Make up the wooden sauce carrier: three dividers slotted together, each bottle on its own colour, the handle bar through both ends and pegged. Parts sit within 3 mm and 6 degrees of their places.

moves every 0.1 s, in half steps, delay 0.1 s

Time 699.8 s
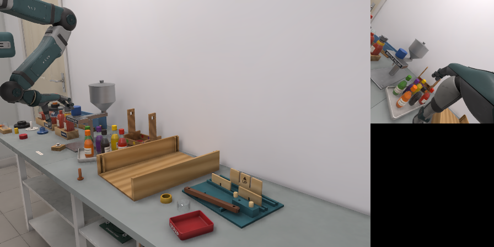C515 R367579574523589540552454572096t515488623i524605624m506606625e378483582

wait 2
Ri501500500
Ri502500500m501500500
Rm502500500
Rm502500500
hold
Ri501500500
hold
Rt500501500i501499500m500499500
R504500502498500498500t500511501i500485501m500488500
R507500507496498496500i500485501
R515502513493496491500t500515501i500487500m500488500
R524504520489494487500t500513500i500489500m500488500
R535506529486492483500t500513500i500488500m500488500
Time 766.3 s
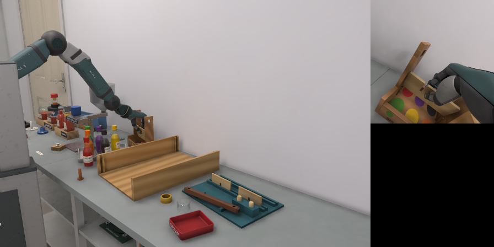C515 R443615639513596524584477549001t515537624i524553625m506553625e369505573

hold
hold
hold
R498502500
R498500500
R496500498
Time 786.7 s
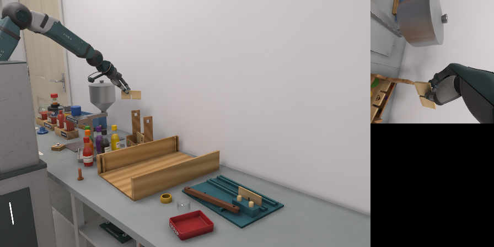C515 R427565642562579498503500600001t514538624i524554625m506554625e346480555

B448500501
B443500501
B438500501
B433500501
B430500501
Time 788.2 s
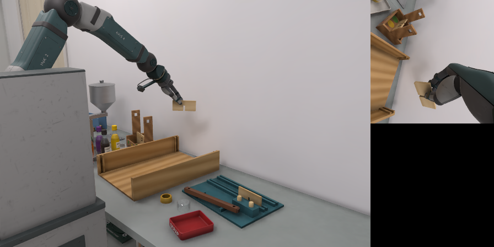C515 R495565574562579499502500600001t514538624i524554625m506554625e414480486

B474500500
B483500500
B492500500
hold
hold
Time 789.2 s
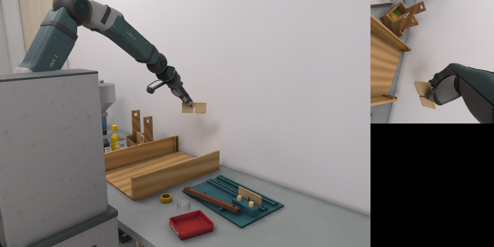C515 R504565565562579499502500600001t514538624i524554625m506554625e423480477

R487502515500496500500
R473506530500494500500
R460508544500490500500
R446510559502486498500
R437512570502484498500i498491497m500492496
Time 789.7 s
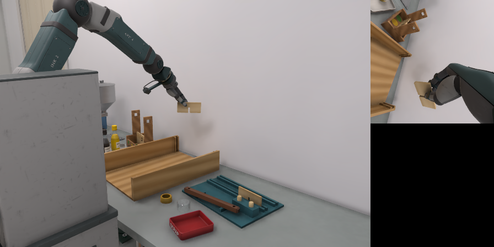C515 R497566573562579503496500600001t514538624i524554625m506554625e422481480

R431514576502484500500
R431514576502484500500
R431514576502482500500
R428512578502482498500
R428514578502484500500
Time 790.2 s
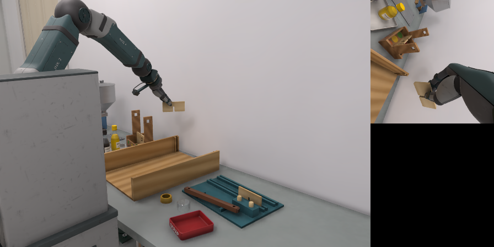C515 R480570592561578513481499598001t514538624i523554626m507554625e420485488

R429514576502484500500
R431512576502484500500
R428512578502484500500
R428514578502486500500
R429516576502486500500
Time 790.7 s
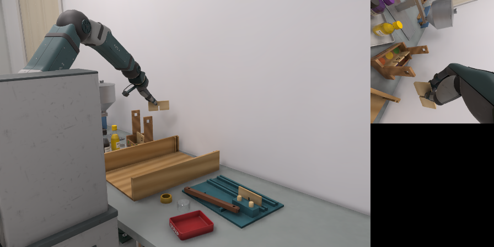C515 R461574613559578522467498595001t514538624i523554626m507554625e416492499

R431520574502486500500
R431528572502486500500
R435542568502488500500
R442556563502490500500
R451570554502490498500
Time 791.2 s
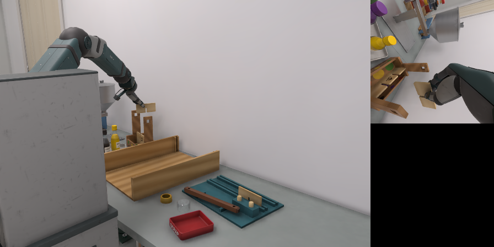C515 R444582632556578529457497590001t514538624i523554626m507554625e412504511

R460580542502492498500
R471580529
R482576516502498500500
R489562509
R494548503
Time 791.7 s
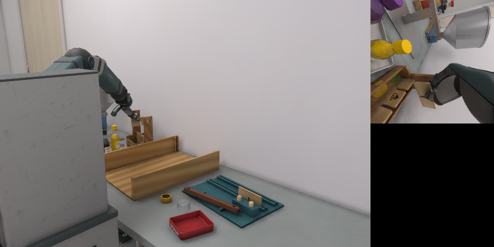C515 R437602640555577532453497588001t514538624i523554626m507554625e410520521

R496532502
R498522500
R498512500500500500500
hold
hold
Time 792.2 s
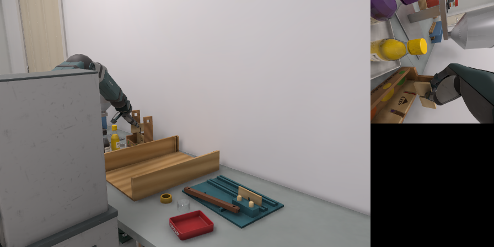C515 R436609641554577533452496588001t514538624i523554626m507554625e410525523

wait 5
Rt502515495i499492497m499491496
hold
hold
R498504502
R498508502502502502500
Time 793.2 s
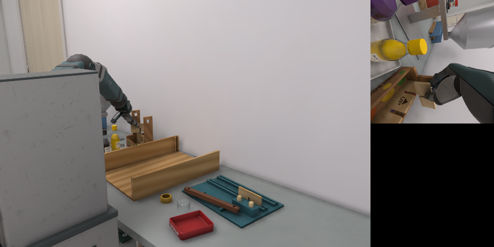C515 R436609641554577533452496588001t515538624i525553626m507554625e410525523

R500512500502504504500
R500514498
R500514500502502502500
R498512500
R500506500500500500500
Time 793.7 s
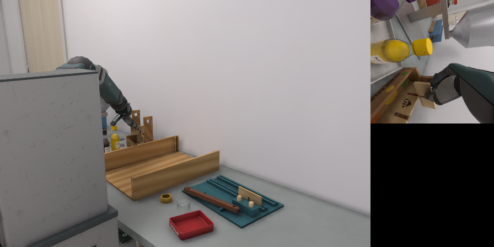C515 R436612641553578533454494589001t515538624i525553626m507554625e410527524

R500502500
hold
hold
hold
hold
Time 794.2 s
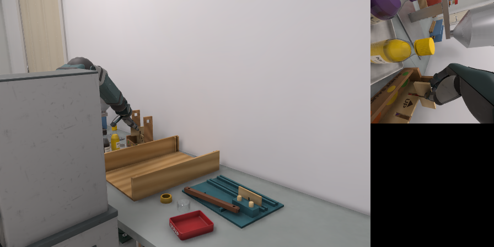C515 R436613641553578533454494589001t515538624i525553626m507554625e410528524

R500500500500500498500
R500502500500498498500t503516494
R500504498
R500506498
R500510500
R500512500
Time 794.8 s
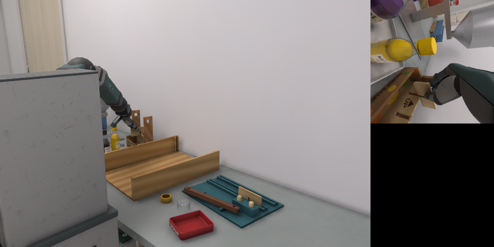C515 R436613641554577533453494588001t515538624i525553626m507554625e410528524

R500512500
R500512500
R500514500
R500514500
R500512500
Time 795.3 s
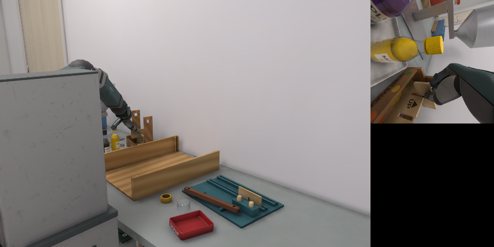C515 R436616641554578533453494588001t515538624i525553626m507554625e410530524

R500510500
R498512500
R498512500
R500512500
R500512500
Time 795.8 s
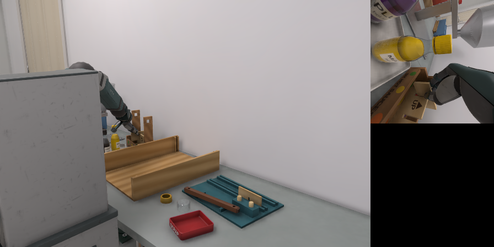C515 R436619641554578533453494588001t515538624i525553626m507554625e410532525

R500514500
R500512500
R500512500
R500512500
R500512500
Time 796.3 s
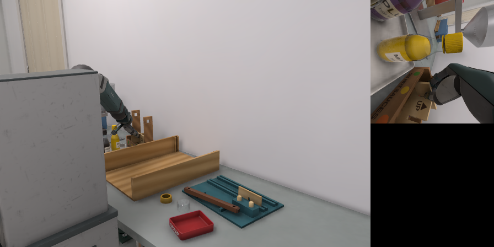C515 R436622641554577533453494588001t515538624i525553626m507554625e410534526

R498512500
R498512500
R500512500
R500512500
R500512500
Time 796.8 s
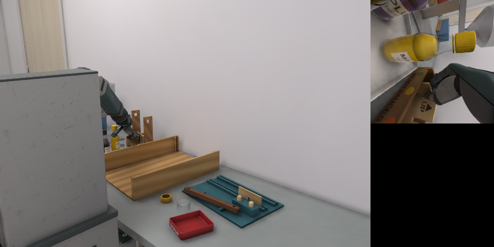C515 R436626641554578533453494588001t515538624i525553626m507554625e410537526

R500512500
R500510500
R500508500
R500506500
hold
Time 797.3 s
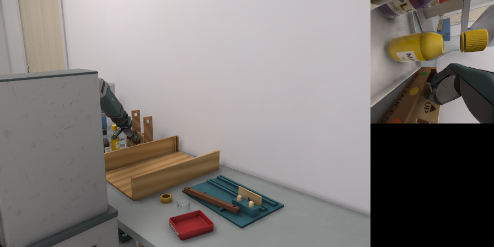C515 R436628641554577533453494588001t515538624i525553626m507554625e410539526

R500504502500500500500
hold
R500500500
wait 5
Rt503514495i498493497m499493496
Rt501506498i499497499m500497498
Rt500499500i500501500m500501500
Rt500497500i500503500m500503500
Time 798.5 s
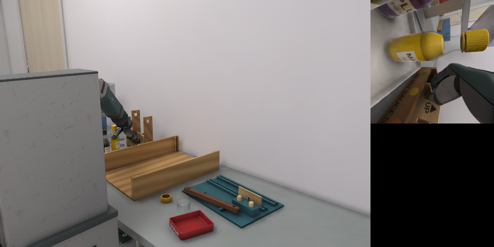C515 R436628641554577533453494588001t515537624i525553626m507554625e410539526

Rt500496500i500506500m500505500
Rt500492500i500511500m500509500
Rt500494500i500508500
Rt500498500i499504500m500505500
Rm500501500
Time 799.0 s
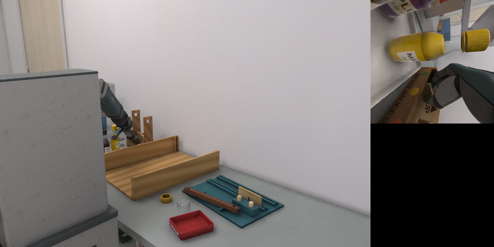C515 R436628641554577533453494588018t514529624i525563626m507563625e410539526

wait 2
R500492500
R500482500
R500464500
R498448496
R496436478
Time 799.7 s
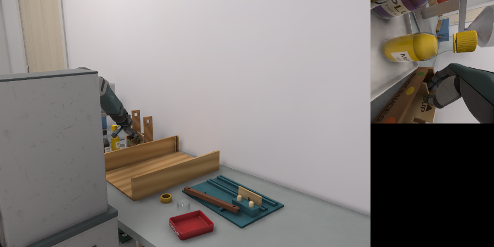C515 R436624641554577533453494588017t515531624i524563626m507563625e410536526

R490432455
R486430436
R485432424
R484434418
R484436418
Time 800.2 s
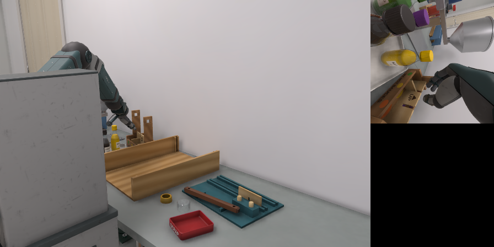C515 R433606629554577534453494588017t515531624i524563626m507563625e408512517

R483436420
R485434420
R486434418498500500500
R486436418
R484436418
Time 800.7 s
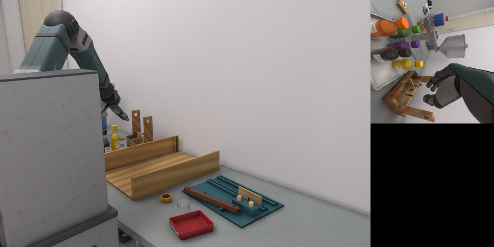C515 R429589607554577534453494588017t515531624i524563626m507563625e405490500

R486436418
R487438424
R488444433
R489456445
R492466457
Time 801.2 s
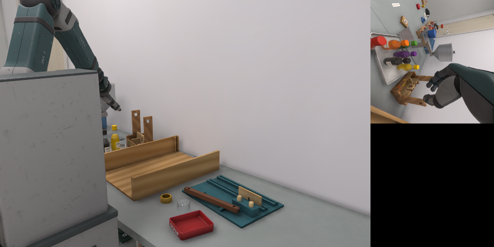C515 R424573587554577534453494588017t515531624i524563626m507563625e401476478

R497476472
R498484482
R499492492500500500500
hold
hold
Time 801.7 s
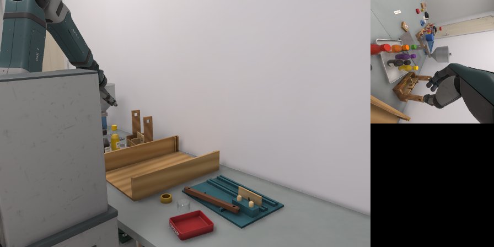C515 R423567580553577534453494588017t515531624i524563626m507563625e399472469

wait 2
B502500500
B508500500
R500500500 B518500500
B530500501
B541500501
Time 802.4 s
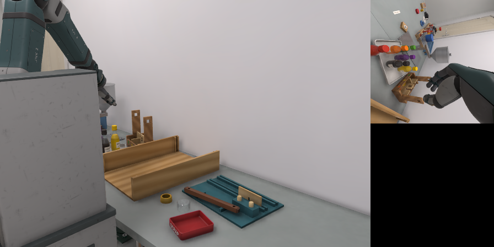C515 R421567582553577534453494588017t515531624i524563626m507563625e397472471

B550500501
B557500501
B562500502
B566500502
B568500502
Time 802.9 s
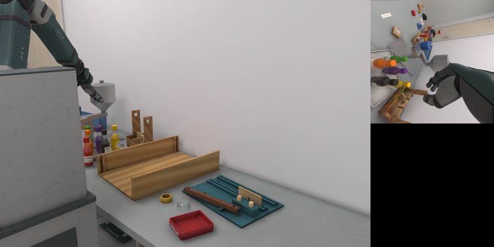C515 R401567601553577534452494588017t515531624i524563626m507563625e377472490

B569500502
B567500502
B563500501
B557500501
B549500501
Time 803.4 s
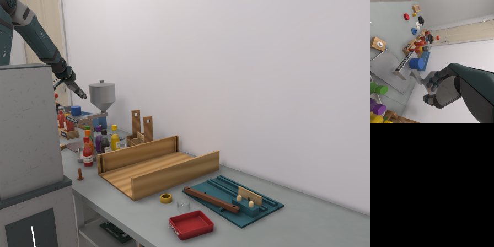C515 R375567626553577534452494587017t515531624i524563626m507563625e352472515

B540500501
B531500501
B520500501
B509500500
B502500496
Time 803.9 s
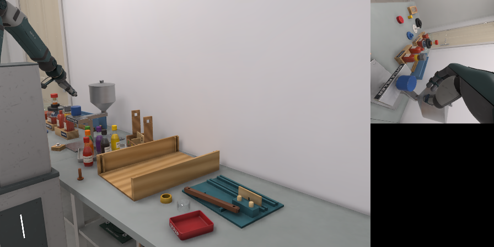C515 R360567640553577535451494587017t515531624i524563626m507563625e338472529

B499500489
B499500481
B500500473
R502500500 B500500465
B500500458
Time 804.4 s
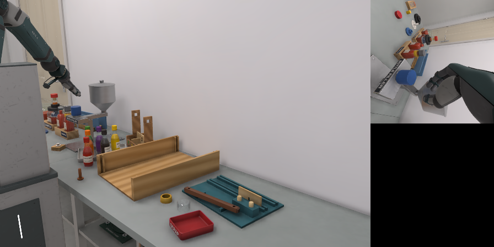C515 R367567639555577532456494589017t515531624i524563626m507563625e339472529

B500500451
B500500445
R500500500 B500500439
B500500433
R502500498 B500500428
